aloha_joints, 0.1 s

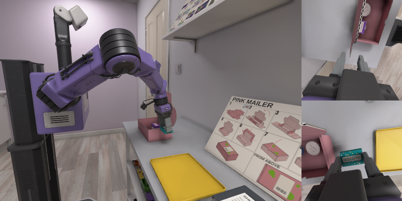R joints 128 43 50 112 -59 -74 79, 506 -182 111, 21 0 -98, 3 -100 0, 61. L joints 116 33 74 74 -28 -109 -16, 583 167 231, 0 -14 -99, -100 0 0, 35. Torso joints 644. Base. Camera 212 -817 362, 32 93 -16, 95 -32 0
[2.017, 0.581, 1.285, 1.296, -0.492, -1.895, -0.280, 0.38, 2.225, 0.756, 0.867, 1.960, -1.032, -1.299, 1.382, 0.65, 0.644, 0.000, 0.000, 0.000]

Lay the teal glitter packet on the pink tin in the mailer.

[2.015, 0.582, 1.285, 1.297, -0.493, -1.894, -0.281, 0.38, 2.174, 0.617, 0.922, 1.876, -1.007, -1.286, 1.459, 0.58, 0.645, 0.000, 0.000, 0.000]
